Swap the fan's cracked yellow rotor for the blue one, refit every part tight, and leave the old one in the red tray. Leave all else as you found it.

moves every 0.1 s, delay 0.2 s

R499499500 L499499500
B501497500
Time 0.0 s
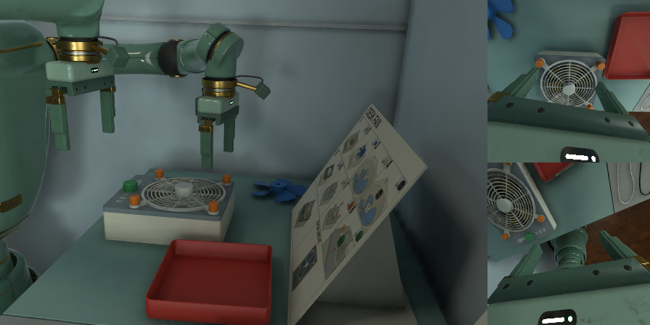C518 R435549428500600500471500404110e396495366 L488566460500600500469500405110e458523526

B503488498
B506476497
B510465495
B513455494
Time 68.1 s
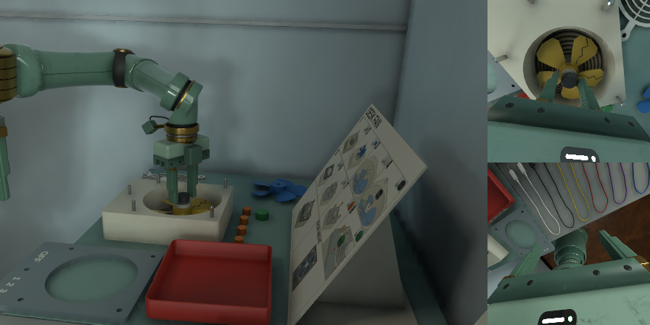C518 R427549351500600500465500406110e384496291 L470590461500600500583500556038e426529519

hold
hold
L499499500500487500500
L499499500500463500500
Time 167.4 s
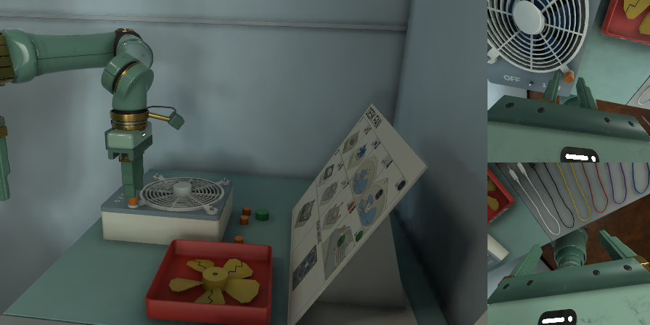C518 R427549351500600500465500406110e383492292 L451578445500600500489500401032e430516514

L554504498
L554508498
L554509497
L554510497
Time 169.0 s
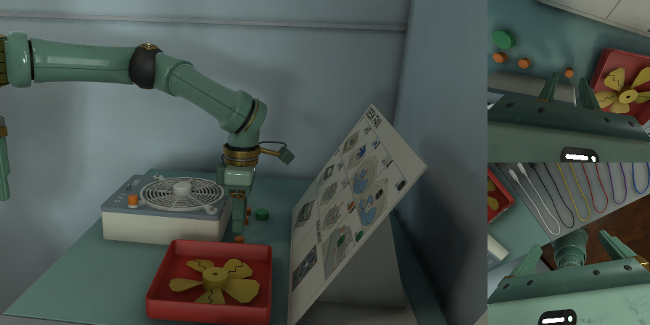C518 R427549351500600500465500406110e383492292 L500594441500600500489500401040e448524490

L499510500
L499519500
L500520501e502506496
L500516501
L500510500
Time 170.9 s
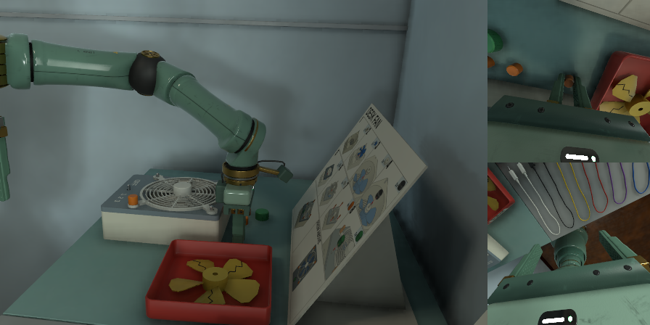C518 R427549351500600500465500406110e383492292 L500600441500600500489500401018e448525489

L478453500
L473460499
L475471499
L481482500
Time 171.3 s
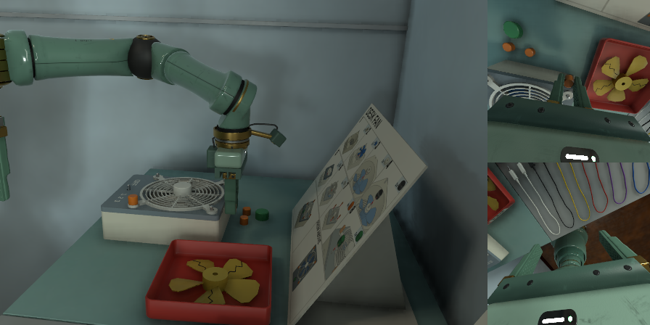C518 R427549351500600500465500406110e383492292 L493581441501600500489500401018e444517497

L489491500
hold
hold
hold
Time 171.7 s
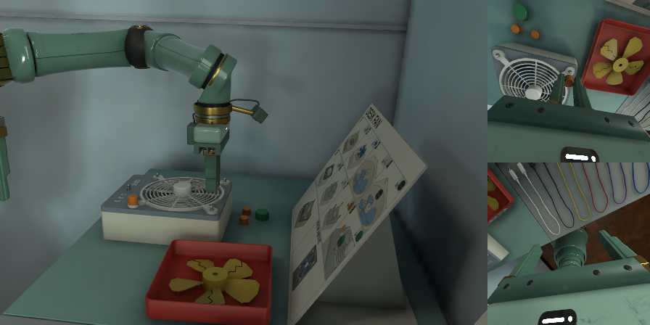C518 R427549351500600500465500406110e383492292 L486575441500600500489500401018e442514499

hold
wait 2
L499508499
L499517499
L500519499
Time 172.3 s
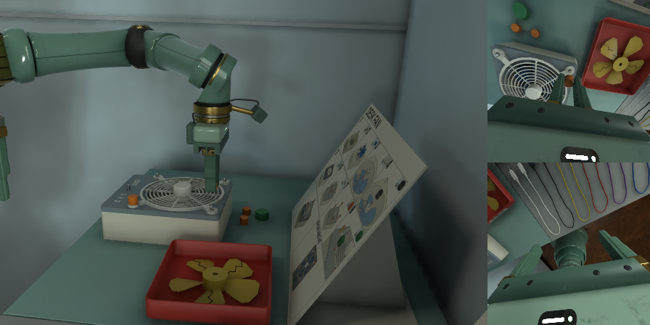C518 R427549351500600500465500406110e383492292 L486576441500600500489500401018e443515499

L500515499
L499512499
L499510500
L500509500
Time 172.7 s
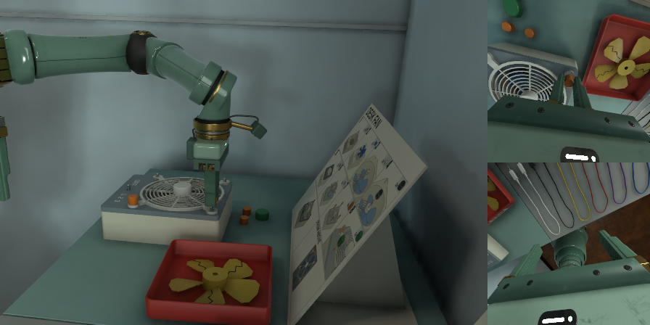C518 R427549351500600500465500406110e383492292 L486583440500600500489500401018e443518498

L500509501
L500507501
hold
L499502501
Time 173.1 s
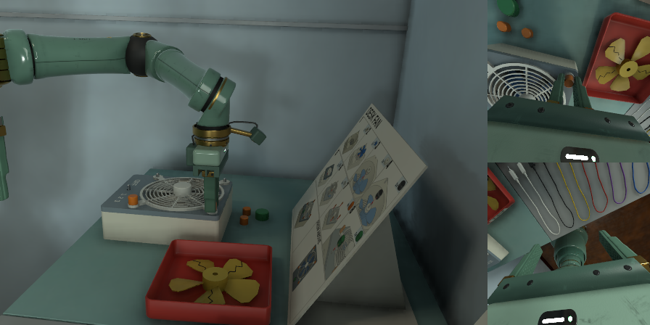C518 R426549351500600500465500406110e383492292 L486585440501600500489500401018e443519498

L499498501
hold
hold
hold
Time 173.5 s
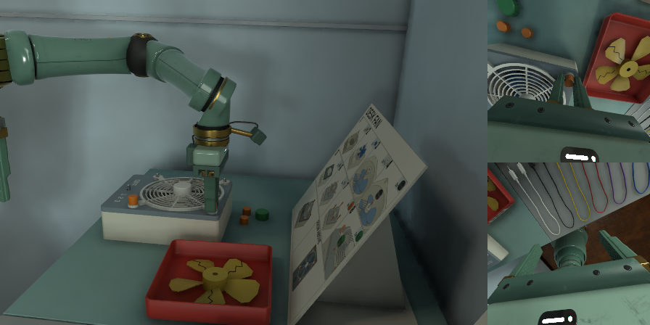C518 R427549351500600500465500406110e383492292 L486585440500600500489500401018e443519498

hold
hold
L500499501500500500514
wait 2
L499500500
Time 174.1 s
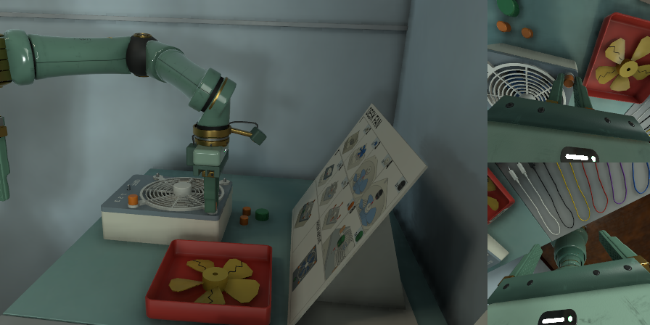C518 R427549351500600500465500406110e383492292 L486585441500600500489500401032e443519498

hold
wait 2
L500487500
L501476502
L508478514
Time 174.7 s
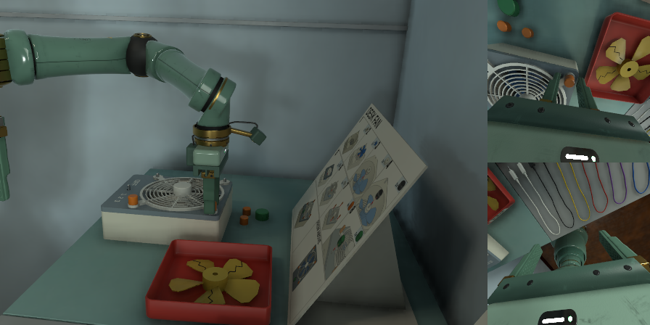C518 R427549351500600500465500406110e383492292 L486585441500600500489500401032e443518499

L517490528500500500508
L523508537e495503508
L524523539
L521530536
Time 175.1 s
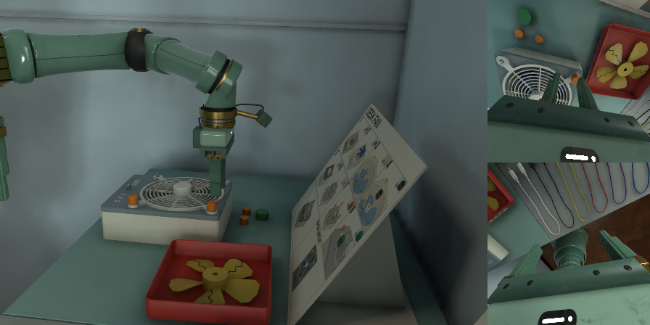C518 R427549351500600500465500406110e383492292 L493579450500600500489500401040e441517501

L518531530
L513526522
L509519515
L504509508
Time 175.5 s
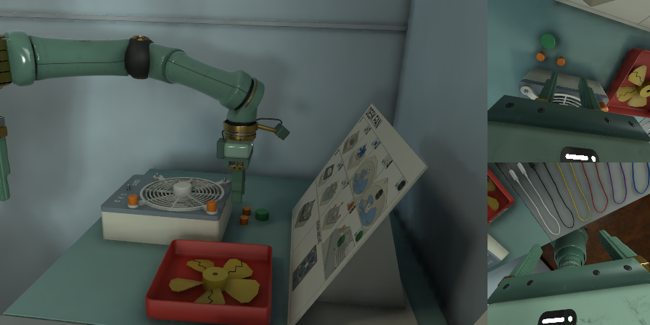C518 R427549351500600500465500406110e383492292 L501592463500600500489499401040e441523502

hold
L500500500
hold
hold
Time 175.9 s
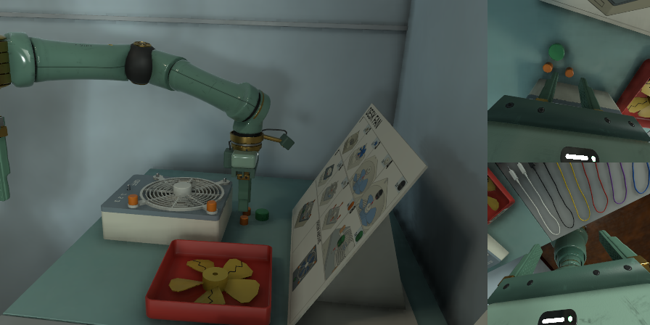C518 R427549351500600500465500406110e383492292 L503594465500600500489500401040e441524501

hold
L499509500
L499518500
L500520500
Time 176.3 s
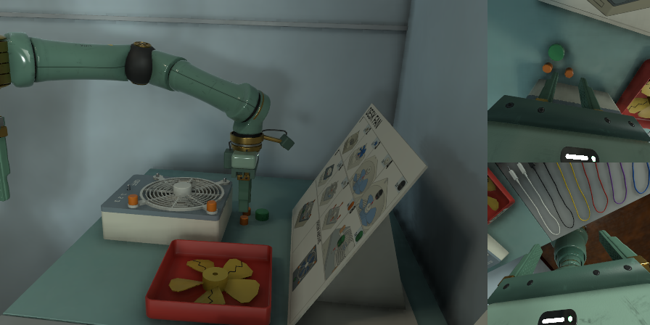C518 R427549351500600500465500406110e383492292 L503594465500600500489500401040e441524501

L500516500
L499510499
L499506500
hold
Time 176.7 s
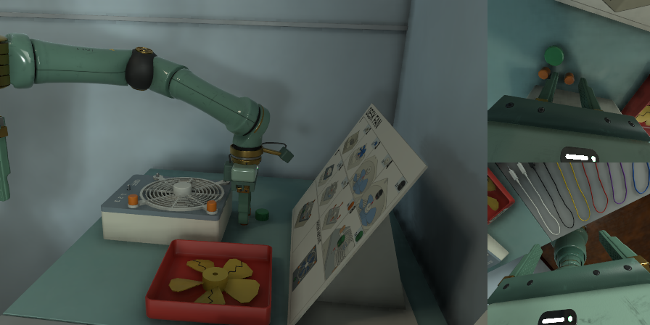C518 R427549351500600500465500406110e383492292 L503603465500600500489500401040e442527500

hold
L500499500
L500499500500500500460
hold
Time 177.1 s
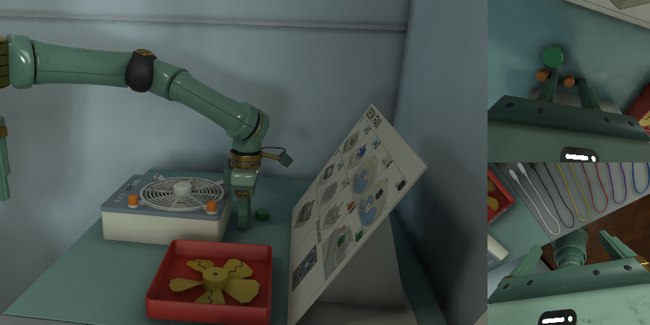C518 R427549351500600500465500406110e383492292 L503604465500600500489500401040e442528500

hold
hold
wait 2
L499489500
L498477500
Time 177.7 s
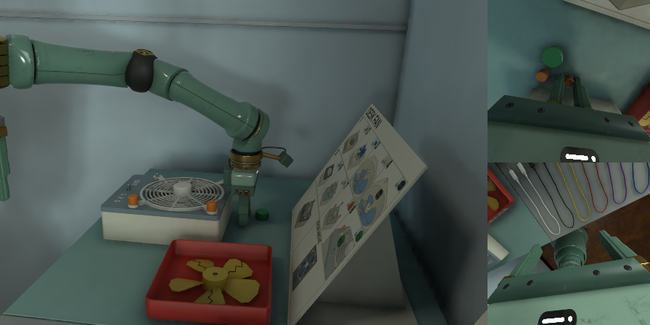C518 R427549351500600500465500406110e383492292 L503604465500600500489500401018e442528500

L495464501
L490458503
L481460507e485481519
L471466510
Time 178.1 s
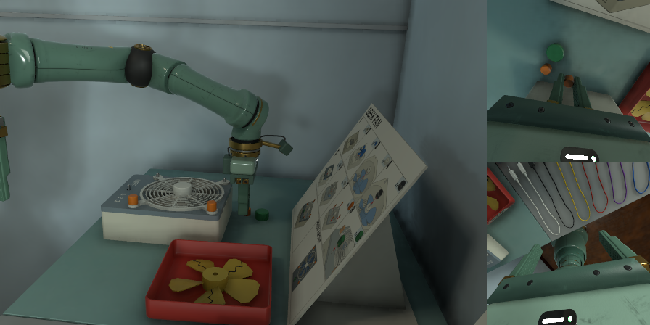C518 R427549351500600500465500406110e383492292 L501593465501600500489500401018e439523504

L461477513
L455488516
L452493517
L451493517
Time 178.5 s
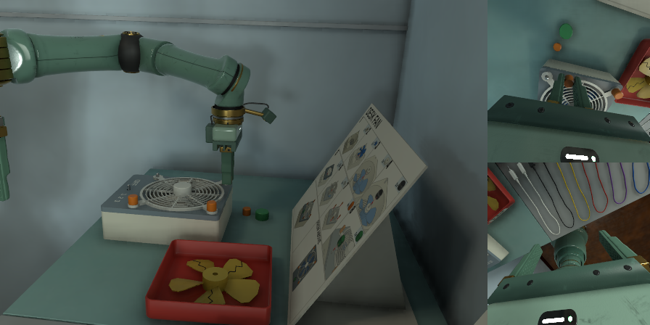C518 R427549351500600500465500406110e383492292 L486580471501600500489500401018e428519516

L450492517
L451492517
L455494515
L460495513
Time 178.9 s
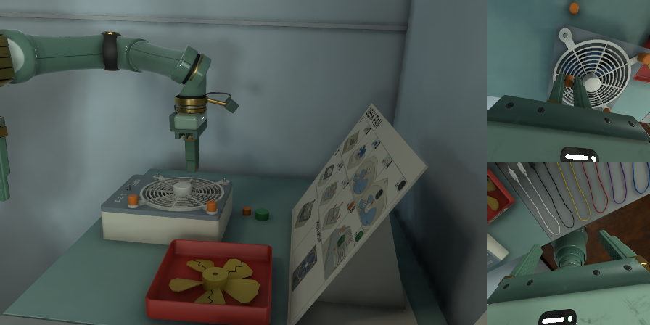C518 R427549351500600500465500406110e383492292 L468577477502600500489500401018e411520528

L469496510
L479497507e481505507
L489498504e491504504
Le497502501
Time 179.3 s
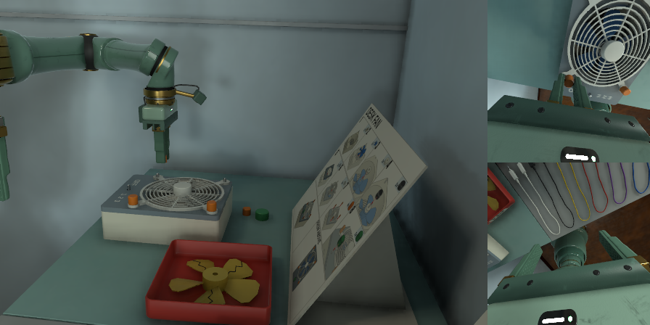C518 R427549351500600500465500406110e383492292 L454575483501600500489500401018e399522533

hold
L499500500
hold
hold
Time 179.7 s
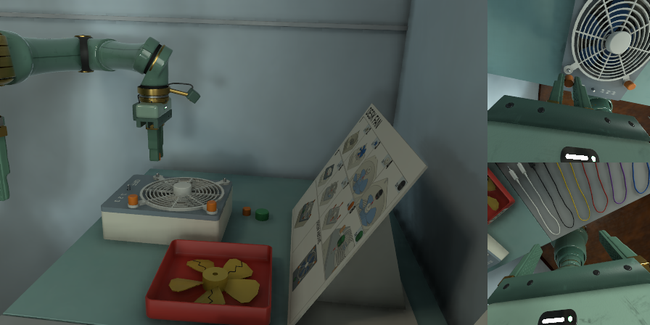C518 R427549351500600500465500406110e383492292 L452575484500600500489500401018e398522533

hold
L500509500
L501517501
L501518501
L500514501
L499512500
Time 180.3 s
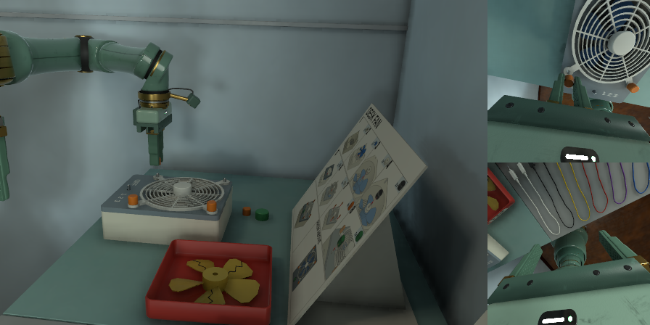C518 R427549351500600500465500406110e383492292 L452579484500600500489500401018e398522533

L500510500
L500510500
L499509500
L499507500
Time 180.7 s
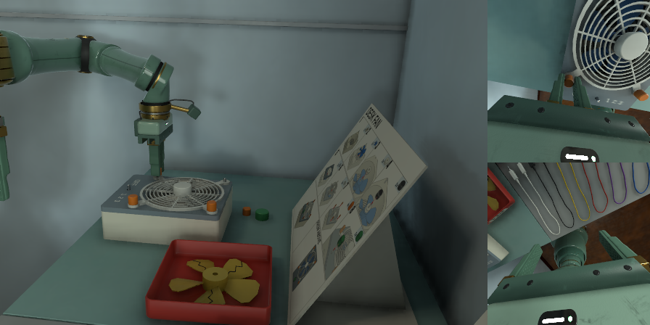C518 R427549351500600500465500406110e383492292 L453585484500600500489500401018e399522533

hold
L499502500
L499498500
hold
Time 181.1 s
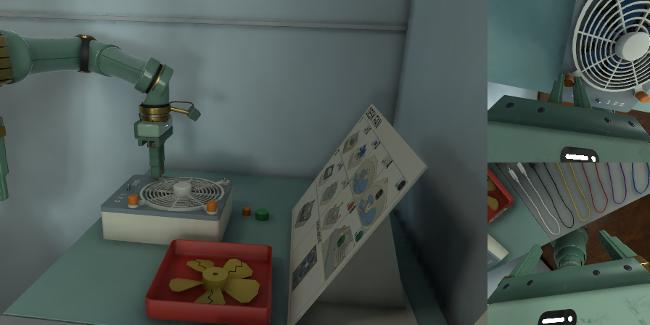C518 R426549351500600500465500406110e383492292 L453585484501600500489500401018e399522533

L499497500
hold
hold
L499498500
L499499500500500500514
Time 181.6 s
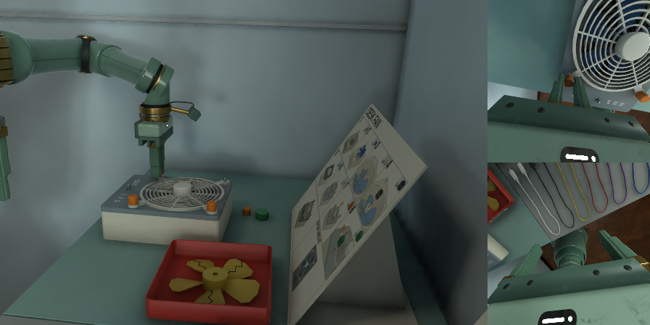C518 R427549351500600500465500406110e383492292 L453585484500600500489500401018e399522533

hold
hold
hold
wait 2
L502489500
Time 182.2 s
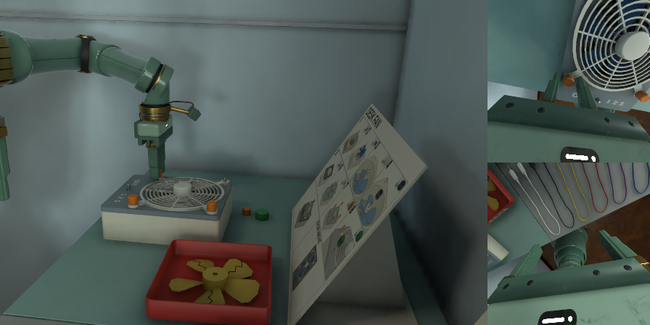C518 R427549351500600500465500406110e383492292 L452585484500600500489500401032e399522533

L507479499
L523479497
L539487495500500500508
L549497494
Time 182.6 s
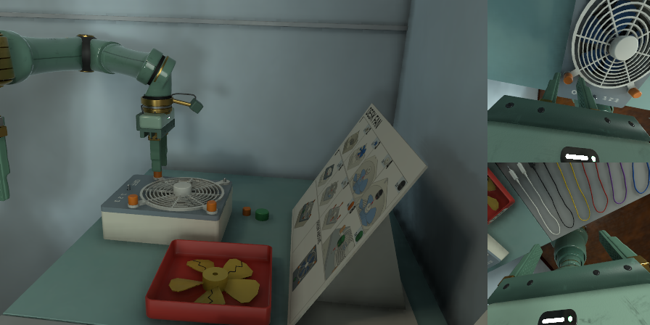C518 R426549351500600500465500406110e383492292 L457578483500600500489500401032e402521532

L552504494
L553506494e542495477
L553507494e540494474
L553508494501500499500
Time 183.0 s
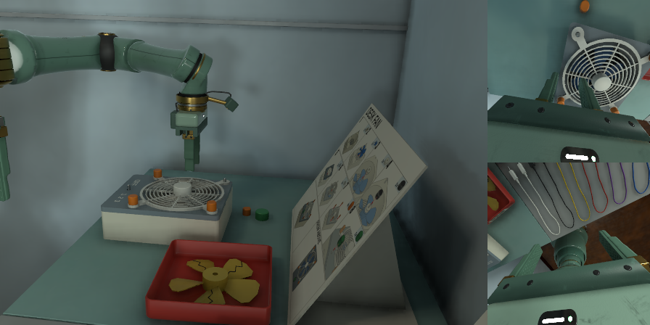C518 R427549351500600500465500406110e383492292 L481579480499600499489499401040e420520523

L551512494
L541521495
L529529497
L517528500
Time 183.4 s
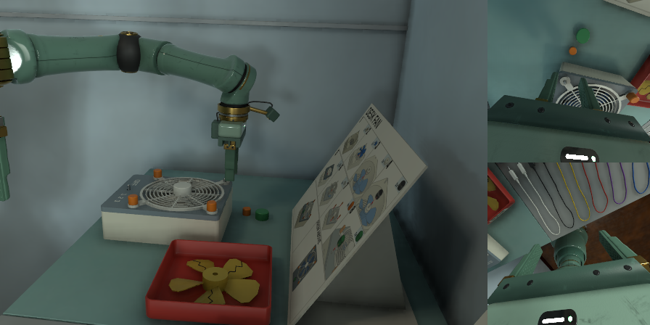C518 R427549351500600500465500406110e383492292 L500586477499600500489500401040e435520510

L510522500
L504512500
hold
hold
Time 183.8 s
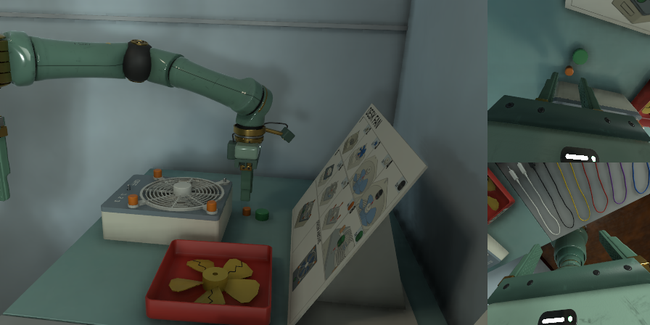C518 R427549351500600500465500406110e383492292 L504594476499600500489500401040e439523505

hold
hold
L500509500
L500519501
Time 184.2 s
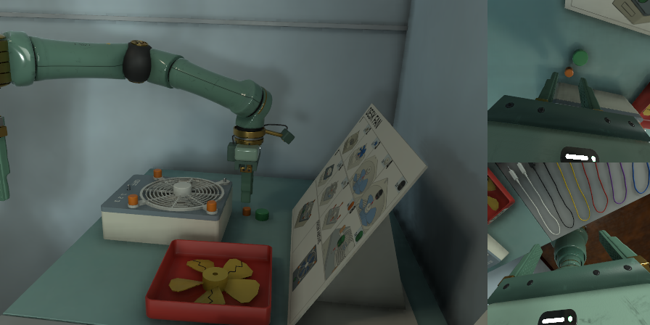C518 R427549351500600500465500406110e383492292 L504594476500600500489500401040e439523505

L500521501
L500516500
L499510500
L499506500
